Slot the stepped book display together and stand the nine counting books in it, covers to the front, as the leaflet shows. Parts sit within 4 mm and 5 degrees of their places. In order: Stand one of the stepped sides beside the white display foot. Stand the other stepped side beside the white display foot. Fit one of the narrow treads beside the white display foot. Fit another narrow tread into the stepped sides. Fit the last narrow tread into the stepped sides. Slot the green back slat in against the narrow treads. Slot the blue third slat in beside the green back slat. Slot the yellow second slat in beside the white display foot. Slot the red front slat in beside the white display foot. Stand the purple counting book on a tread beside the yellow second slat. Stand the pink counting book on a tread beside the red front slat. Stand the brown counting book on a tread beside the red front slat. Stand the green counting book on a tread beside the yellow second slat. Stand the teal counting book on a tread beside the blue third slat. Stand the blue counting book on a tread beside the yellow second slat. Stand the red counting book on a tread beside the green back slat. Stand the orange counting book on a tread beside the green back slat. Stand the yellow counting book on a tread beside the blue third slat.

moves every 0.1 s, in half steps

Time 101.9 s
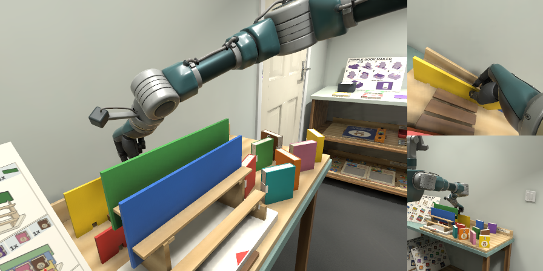C520 R451566373494600506429492570000t515537624i517554625m506543573r490541565l479539559e546491380

Rl501500497
R501494498m500500497r500500497
R501476498m500500497r500500497l501500498e497480503
R504450495m500500497l500500498
R517422483m500500497r500500497l500500498
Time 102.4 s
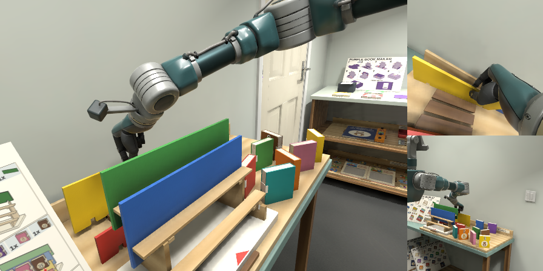C520 R451562372494600506429491570000t515537624i516553625m507543569r490540561l479539556e546487381

R534404468
R550396455m500500497r500501497l500501498e521440528
R560398446
R564400441t502511496m500500497r500501498l500501498
R567402440e516446513
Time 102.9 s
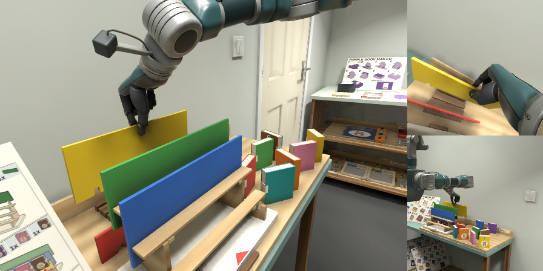C520 R463536362493600506429491570000t515537624i516553625m507544565r490541558l479541553e552473389

R567400440501500498500e514442508
R567402440i502490497m500501499r500501499l500501499e515442506
R566406442e513442501
R565414444
R566446442498500499500i501489496r499501499
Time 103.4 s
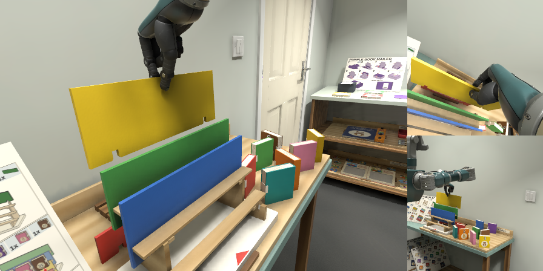C520 R481511348493600506429491570000t515538624i517554626m507544563r490542557l478542551e556458390

R567484440
R569534441e488512493
R566574442499500497500e480532492
R556602451e473552487
R543612463e474564485
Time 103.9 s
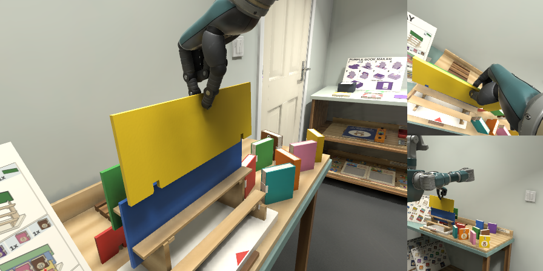C520 R497522334493600505429492570000t515538624i516553626m507544563r490543556l478542551e553463388

R527608474501500498500e477566487
R517598485e483560489
R507580492
R505562493
R501536496
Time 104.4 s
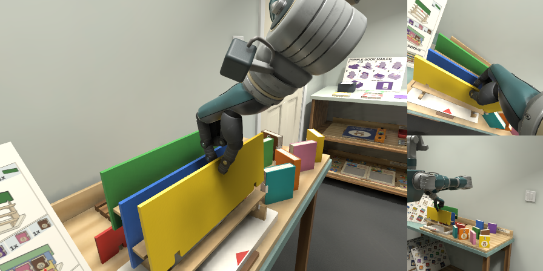C520 R502546330494600506429492570000t515537624i516553626m507544563r490543556l478542551e549477385

R501520498
R501508498
hold
hold
hold
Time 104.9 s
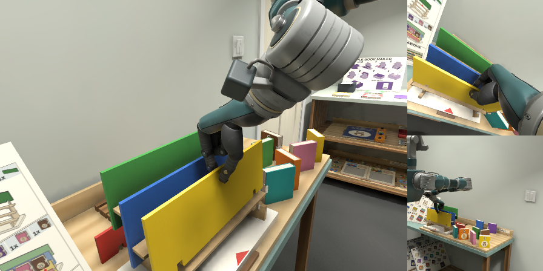C520 R502549330494600506429492570000t515537624i516553626m507544563r490543556l478542551e549479385

hold
R499500497502500501500
R496502499504500506500
R496504500507500509500
R495504502509500510500e492498493
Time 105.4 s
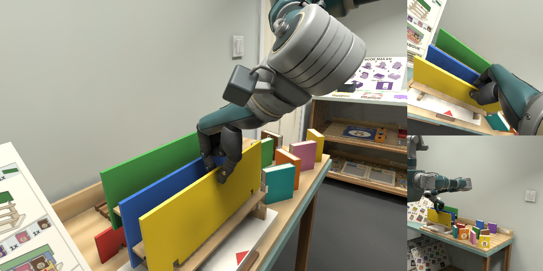C520 R501549331491599508429488570000t515537624i516553626m507544563r490543556l478542551e548480385

R495504502509500510500
R496506500507500509500
R498508499506500507500
R501510498505500504500
R501510498503500503500
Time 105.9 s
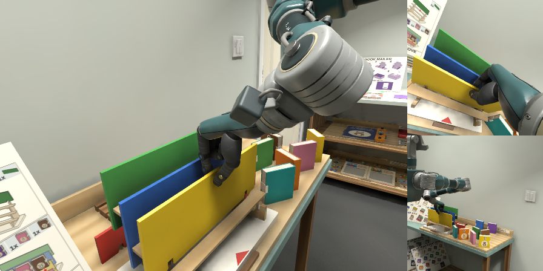C520 R500551332484598514430479568000t515538624i516553626m507544563r490543556l478542551e546481383

R501510498503500503500
R499510497
R500510496501500503500
R500510496
R501512498502500501500
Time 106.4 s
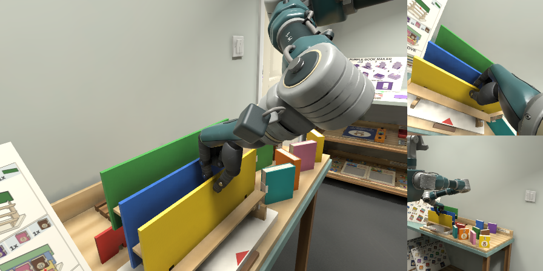C520 R500554332482597515431476568000t515538624i516553626m507544563r490543556l478542551e546483382

R501512498502500501500
R501510498
R499508497
R499510497502500501500e494500493
R501510498
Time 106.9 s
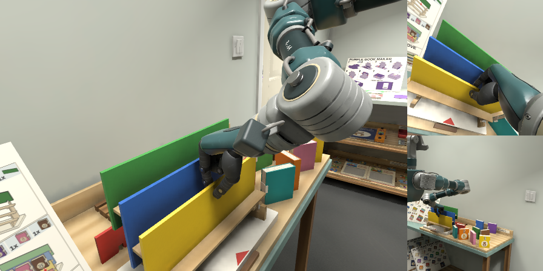C520 R499557332481597516431475568000t515538624i516553626m507544563r490543556l478542551e545485381

R501510498
R501510498
R501510498
R501510498501500503500
R500510496
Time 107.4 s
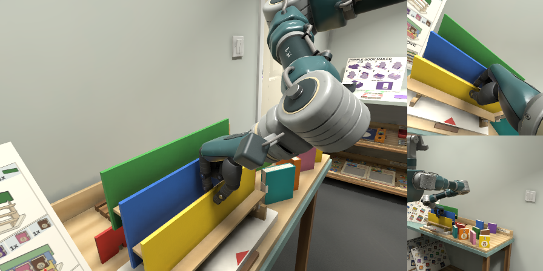C520 R499560332480597517431474568000t515538624i516554626m507544563r490543556l478542551e545487380

R500508496
Rt501509497
R501498498
hold
hold
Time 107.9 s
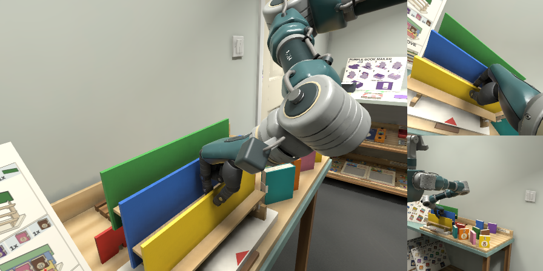C520 R499561332480597517431474568000t515538624i516554626m507544563r490543556l478542551e545487380

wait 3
Rt501508498i502491497
R501500498t501503499i501496499
Rt500499500i500501500
hold
Rt500498500i500502500
R501496496t500498500i500502500
R501492496t500495500i499506499m500500501r500500501l500500501
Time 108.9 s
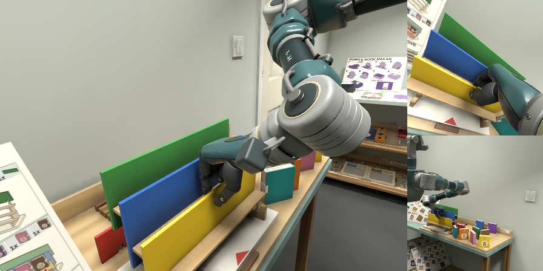C520 R499561332480597517431474568000t515535624i516556626m507545563r490543556l478542551e545487380

R499486497t500495500i499507499m500500502r500500503l501498503
R499472497t500497501m500499507r500499503l500499503
R499452497i499503500m500499505r500498507l501498505
R496424500499500497500m500498505r500499504e507448516
R490402509497500497500m500499504r500500504l500500503e515434521
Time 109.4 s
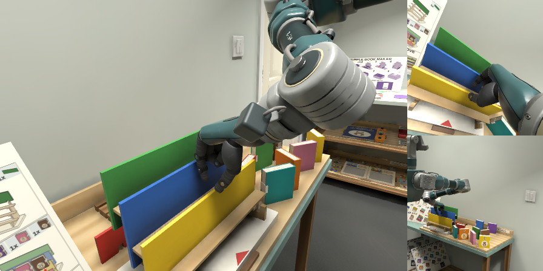C520 R499550333481597517431475568007t515531625i515563625m507543569r490541562l478539557e546481382

R477400521496500494500r500500502l500500502
R461414534491500490500r500500502
R439436551485500483500m499501502r500500502e541448533
R426462563481498477500r500500502l501500501e539464531
R421500563477500471500e521498517
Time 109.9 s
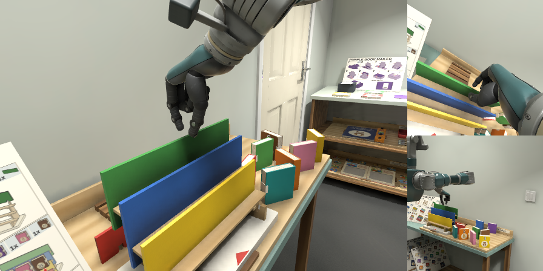C520 R487531344493600506429491570007t515531625i515563625m506543573r490541565l478539559e554467390

R426538557476500469500m500501501r500499501e501522503
R437576546476500469500
R450602534479500472500
R464614525483500478500
R476614516486500486500e479566477
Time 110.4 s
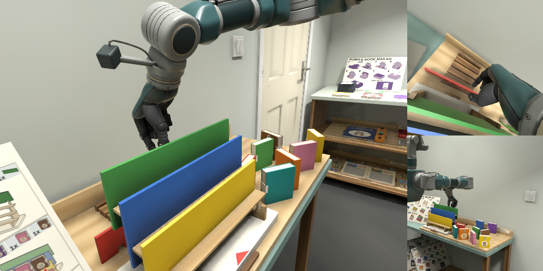C520 R472550355519597486431524568007t515531625i515563625m506544574r490540566l479539559e551479387

R486602507491500490500
R492586503496500494500
R496564499499500497500
R501544498
R501524496
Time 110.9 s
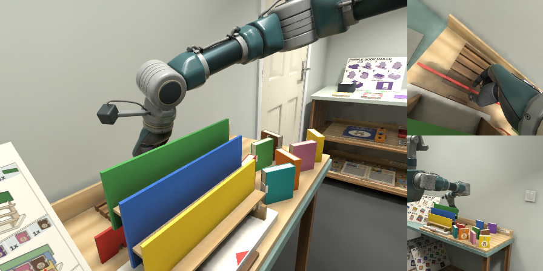C520 R470570356525595481432531567007t515531625i515563625m506544574r490540566l479539559e548490383

R501512498
hold
hold
hold
R501508496
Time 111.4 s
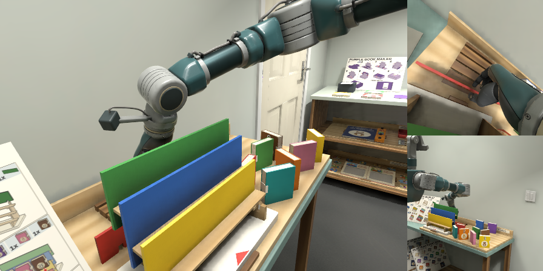C520 R470572357524595481432531567007t515531625i515563625m506544574r490540566l479539559e548491382

R503516499499500502500
R503522499
R503520499t500504499i500498500
R501518496t500506499i500496500
R499514497t500506500e493506491
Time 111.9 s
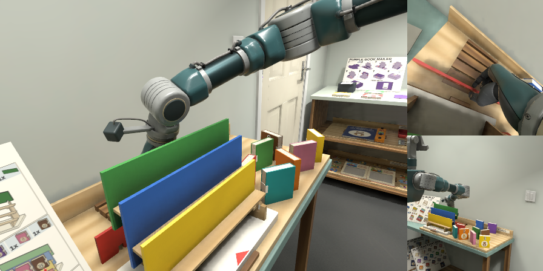C520 R471577357524595480432531567002t515535624i515561625m506544574r490540566l479539559e549494382

R499510497i500496500e494500493
R501506498t500503500i500496500
R501504498t500505500i500496500
Rt500505500i500495500
Rt501504499i501497499
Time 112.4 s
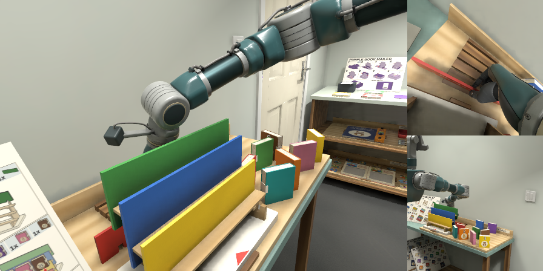C520 R470579357524595481432530567000t515538625i516557626m506544574r490540566l479539559e548494381

R501500496t501508497i501492497m500500498r500500497l500500498
Rt502512495i502489495m500500497
Rm500500497r500500497l501500497
R501494496t501512496i502488496m500500497r500500497
R501474496m500500497r500500497l501501498
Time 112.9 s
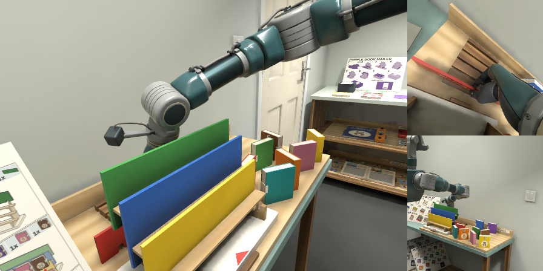C520 R471578357524595481432530567000t515539624i516556625m506544570r490540562l479539556e548494381

R501446496m500500497l500500498
R503412497m500500497r500500497l500500498
R507386494e508436523
R511370489501500503500m500500497r500501497l500501498e512424524
R519366486505500504500
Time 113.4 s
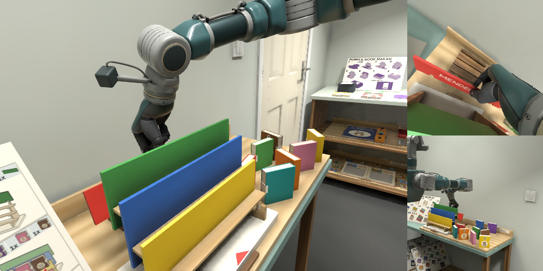C520 R472552356522596481432528567000t515540624i516556626m506544566r490540559l479540553e550481387

R529366481506500507500
R538370474507500509500m500500497r500501498l500501498
R548384465508500512500e528434517
R556402456512500513500e523438511
R564444448513500516500m500501499r500501499e517460507
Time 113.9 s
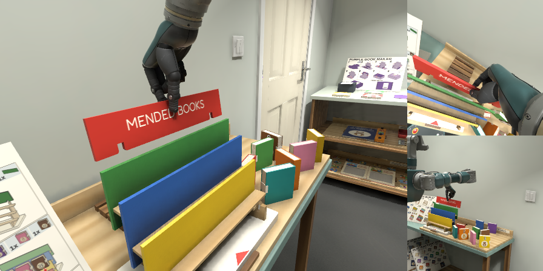C520 R483522348510599490429515569000t515540624i516556626m506544563r490541556l478542551e557463392

R569490441515500517500e507484503
R573540436515500517500e490512494
R572576432515500517500e469536481
R568598432514500514500e455558472
R559604437513500511500e448566462
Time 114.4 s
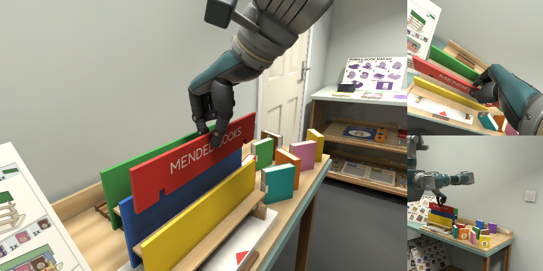C520 R501538332495600503428495570000t515540624i516556626m506545563r490542556l478542551e553468389

R552604445512500509500
R544596455510498508500
R530582469507500505500e473562466
R518564481503500503500e484546474
R508544490502500501500e493528486
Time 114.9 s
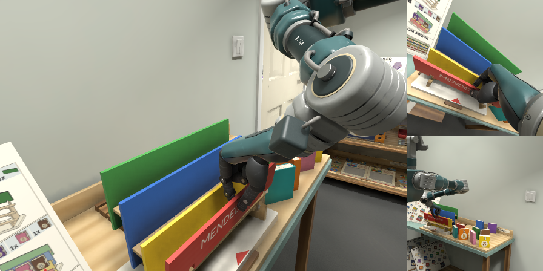C520 R509560324490599509429486569000t515540624i516556626m506545563r490542556l478542551e543485379

R504526495
R501510496
hold
hold
hold
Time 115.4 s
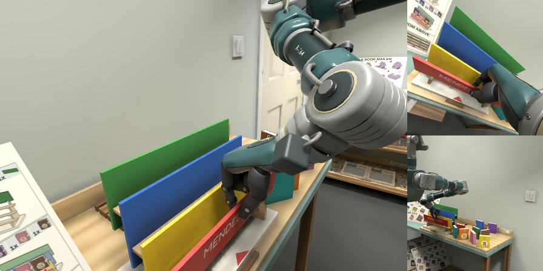C520 R509562324490599509429486569000t515540624i516556626m506545563r490542556l478542551e543487378

hold
R501502498
R501506498499500502500
R503510499
R503510497
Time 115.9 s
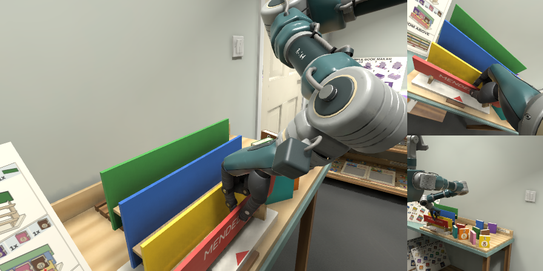C520 R510563324489599509429486569000t515540624i516556626m506545563r490542556l478542551e543488378

R503512497498502499500
R501510498
R497506503
R493502506
R491500507t503511496r499501500
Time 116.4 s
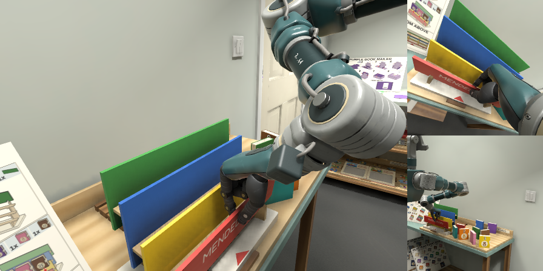C520 R509565325490599508429487569000t515540624i516556626m506545563r490542556l478542551e544489379

R492504503
R493508502
R496510500
R497510501
R498510499
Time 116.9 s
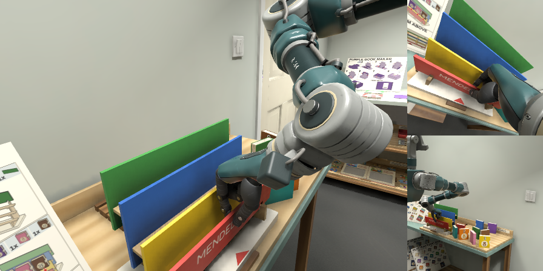C520 R507568326490599508429487569000t515540624i516556626m506545563r490543556l478542551e545490379

R498510499e507516503
R499510497e509520504
R501510498e509518504
R498510499501500503500e507516503
R498512499502500505500e506518500
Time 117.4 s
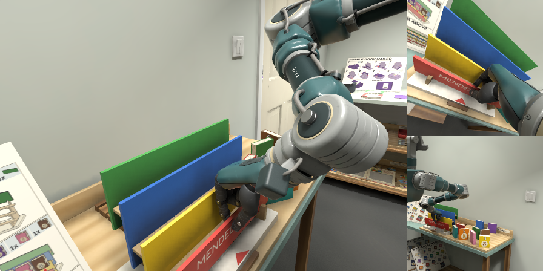C520 R507571327488599508429486569000t515540624i516556626m506545563r490543556l478542551e547494380

R498512499506500507500e504522495
R501510498508500507500e503524493
R501510498506500507500e503522493
R501512498504500506500t501510497i502487495e505520498
R498512499e507518498
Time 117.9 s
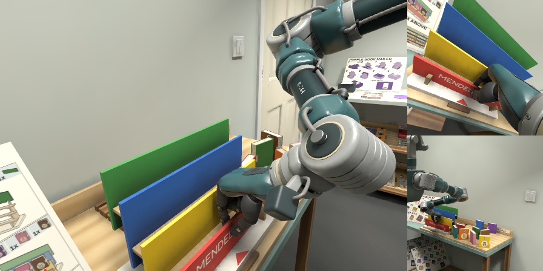C520 R507574327483598513430479568000t515540624i516556626m506545563r490543556l478542551e548500378

hold
R501500498
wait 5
Rt502509497i502490496
Rt501503499i501496499
Rt500499500i500501500
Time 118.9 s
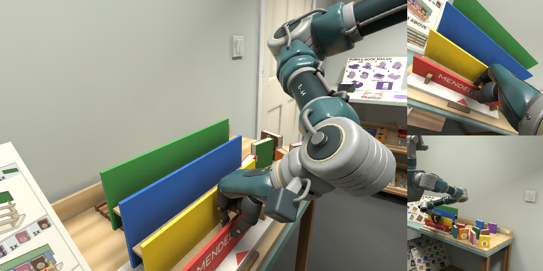C520 R507574327483598513430479568000t515539624i516556626m506545563r490543556l478542551e548501378

R499498497t500499500
Rt500498500i500502500
R499496497t500498500i499502500
R501492496t500494500i499505500m500500501r500500501l500500501
R501486498t500494500m500498504r500499502l500499504
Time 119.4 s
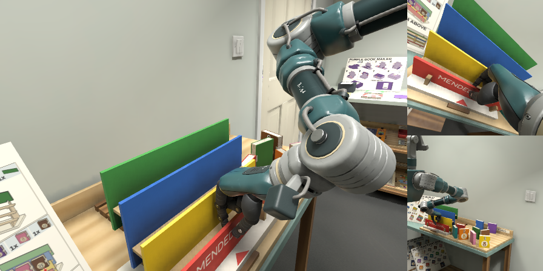C520 R507573327483598513430479568003t515534625i516560626m507545563r490543557l478542551e548501379

R501468498m500497506r500498506l500499503
R500446500t500498500m500499505r500499504l501498505e496468509
R498416506501498498500m500500503l501500503e498444521
R494392515501496498500t500498500i500502500m500500502r501498503l500500503e507426531
R489382534500494496500t500493500i500507500m500500502r501498504l500500502e528414548
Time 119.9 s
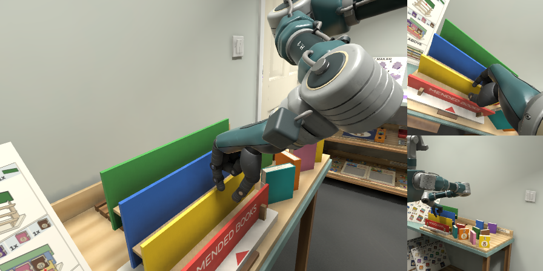C520 R506553330484598513429480567008t515530625i515563626m507543569r490540562l478540557e548490383

R483384554500490494500t500491500i500508500m500500502e548402558
R481398576501486492500m500500502r500501503l501499502e572406567
R478416594501484492500m500500502e599418569
R482442611499486491500m500500502e616442565
R486462621498488493500m500500502e621458554
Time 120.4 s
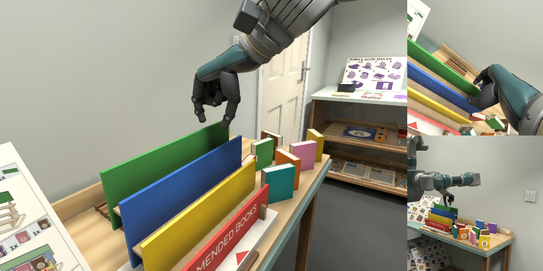C520 R501531354490599511420486558019t515522625i515571626m507543573r490540566l479539559e569468399

R492486628498490495500
R498502630498494495500
R503520628498496495500m499501501
R506530627497496497500e582512515
R506538625496496499500e567512509
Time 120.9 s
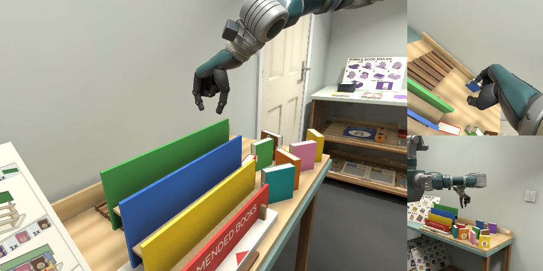C520 R501535389494600507416491554020t515522625i515571626m506544574r490540566l479539559e596467407

R506538625498498499500e554512506
R507540623499498497500e535516503
R507542623497496497500e521514502
R507544623497496497500e513512501
R507546623499496497500e496516500
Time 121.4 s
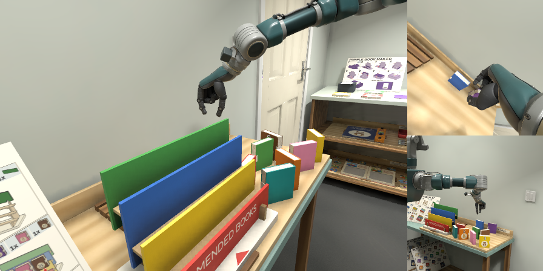C520 R503546422497600504414496551020t515522625i515571626m506544574r490540566l479539559e604470408

R505546618498496499500e481520499
R504546614498496499500
R502548598
R501546578500498500500
R501544548500498500500
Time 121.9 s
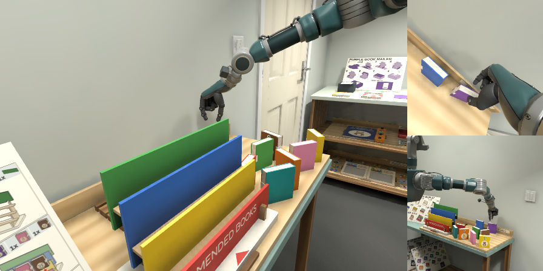C520 R504559449498600502413498549020t515522625i515571626m506544574r490540566l479539559e598477408

R501538524
R500524506
R501510498
hold
R500500494
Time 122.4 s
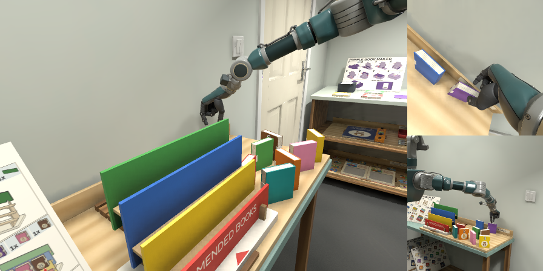C520 R504564451498600502413497549020t515522625i515571626m506544574r490540566l479539559e595481407

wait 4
R500496494
hold
hold
hold
R501500496
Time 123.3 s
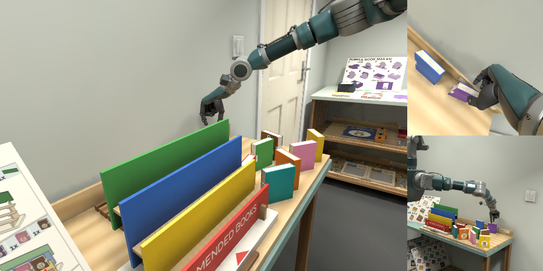C520 R504564451498600502413497549020t515522625i515571626m506544574r490540566l479539559e595481407

R501504496498498499500
R500508496
R500508496
R501510496
R501510496
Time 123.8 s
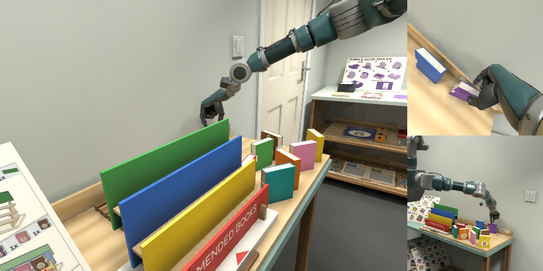C520 R504567451498600501412498548020t515522625i515571626m506544574r490540566l479539559e594483407

R501510496t500506500i499494500
R501508496
R501508496i500494500
R501508496t500505500i501493500
R500506496t500505500i501493500
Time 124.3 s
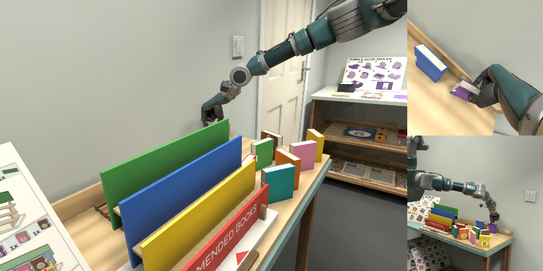C520 R504569451498600501412498548010t515529625i515564626m506544574r490540566l479539559e593485406

R500502494i500493500
Rt500503499i500495498
Rt501507498i501491497m500500498r500500498l500500499
R501500496t502512496i502488495m500500497r500500497l500500497
Rl501500497
Rm500500497r500500497
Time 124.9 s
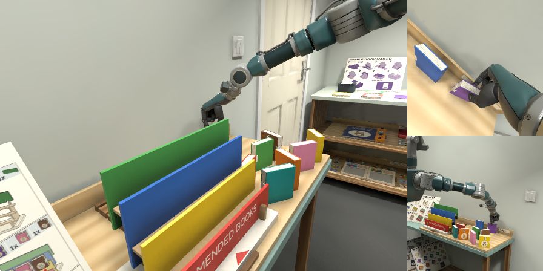C520 R504570451498600501412498548008t515529624i515561625m506544572r490540564l479539557e593485406

R499488491501498498500m500500497r500500497l501501498
R500468485501494498500m500500497l500500498e507482503
R498446467502482501500i502489497m500500497r500500497l500500498e519470507
R496432445502466501500m500500497l500500498
R492424422502450501500m500500497r499500497l500501498
